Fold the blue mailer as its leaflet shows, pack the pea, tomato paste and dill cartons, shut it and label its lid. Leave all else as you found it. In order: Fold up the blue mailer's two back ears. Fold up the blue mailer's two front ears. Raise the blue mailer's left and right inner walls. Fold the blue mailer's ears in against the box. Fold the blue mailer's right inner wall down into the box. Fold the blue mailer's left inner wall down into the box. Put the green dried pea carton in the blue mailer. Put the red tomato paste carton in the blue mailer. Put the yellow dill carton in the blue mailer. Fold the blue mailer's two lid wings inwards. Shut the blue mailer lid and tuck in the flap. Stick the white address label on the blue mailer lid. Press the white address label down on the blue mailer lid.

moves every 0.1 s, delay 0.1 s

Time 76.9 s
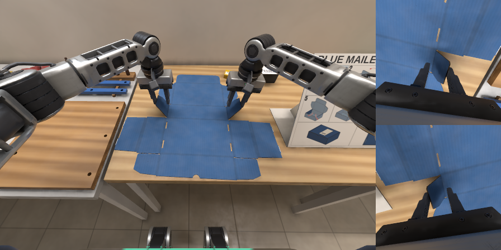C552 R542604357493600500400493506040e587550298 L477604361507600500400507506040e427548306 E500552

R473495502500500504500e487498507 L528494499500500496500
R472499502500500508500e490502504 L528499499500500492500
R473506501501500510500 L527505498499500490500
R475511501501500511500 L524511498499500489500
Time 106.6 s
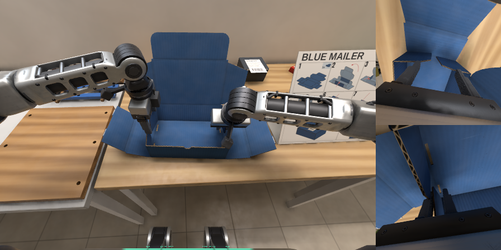C552 R531609337501593538400500503022e598552291 L468601333501600506504494600074e403547297 E500552

R503456498499500500478 L498512495492500501500
R516468492494500503500 L499511496
R529480486488499506500
R536485483486499508500 L500511498497500500500
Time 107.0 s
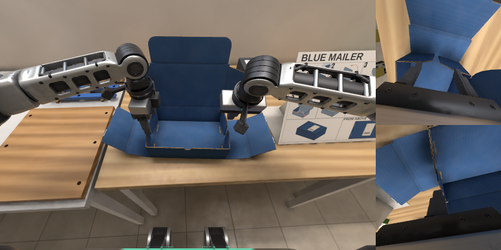C552 R538595333496595530400495503000e605545287 L468601332500600501504499600074e404547298 E500552

R536485483486499508500
R536486483486498508500
R536487484486498508500
R536494485488499506500
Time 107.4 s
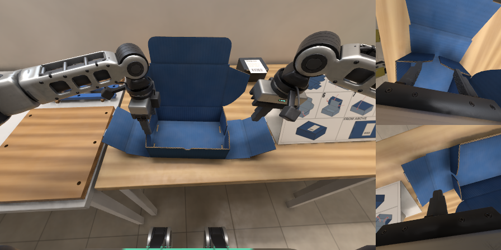C552 R554588325484598510401483503000e617540273 L468601332500600501504499600074e405547298 E500552

R535502488490499505500
R530511494
R523516499
R512512500
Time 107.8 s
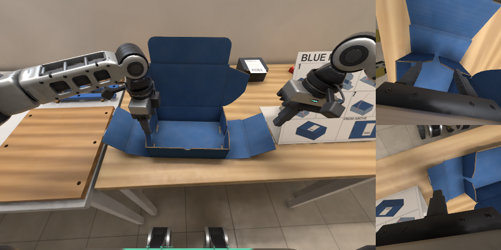C552 R567591321479598501402479503000e622538264 L468601332500600501504499600074e405547298 E500552

hold
hold
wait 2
R500501502
R499502502
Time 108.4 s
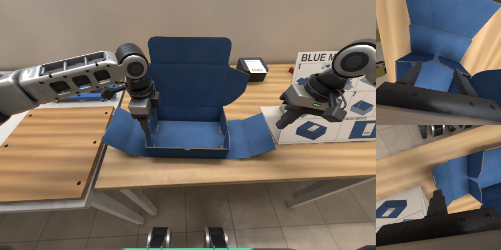C552 R568592321479598501402479503000e623539263 L468601332500600501504499600074e405547298 E500552

R499502502
hold
hold
R506510501
R511520501
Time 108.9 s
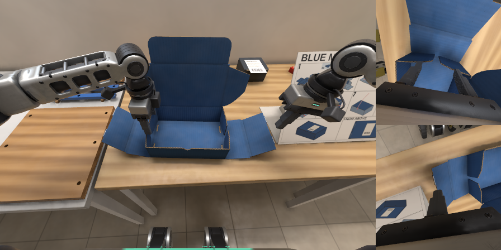C552 R568593321479598501402479503000e623539263 L468601332500600501504499600074e405547298 E500552

R511531501499500502500
R505534502500499503500
R491521501500499504500e499504502
R477502502500500505500e497501508
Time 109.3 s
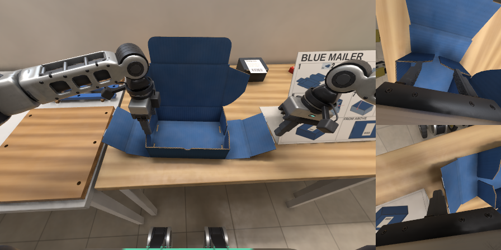C552 R571605321476597501403476503000e623541262 L468601332500600501504499600074e405547298 E500552

R470486502500500504500 L499511499
R468477502500500503500
R467473502
R466474502500500501522
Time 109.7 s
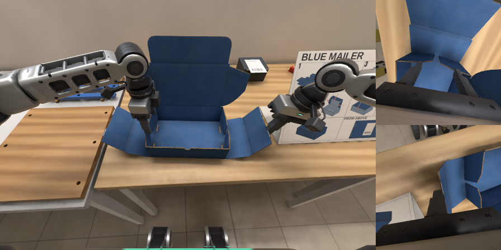C552 R558598322471596501404471503000e620541268 L468600332500600501504499600074e405547298 E500552

R464480502500500503500
R462488502500500506540
R464498505500500507523
R467506509500500507519
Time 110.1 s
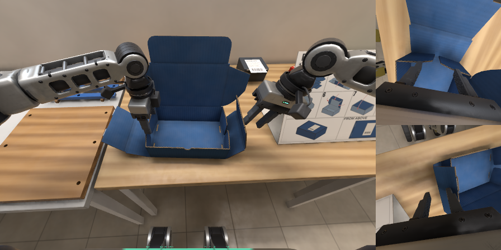C552 R542590322465594501406465502045e615543276 L468600332500600501504499600074e404547298 E500552

R471514511500500506500
R474519511500500505503
R479522511e486510513
R484521510e487507512
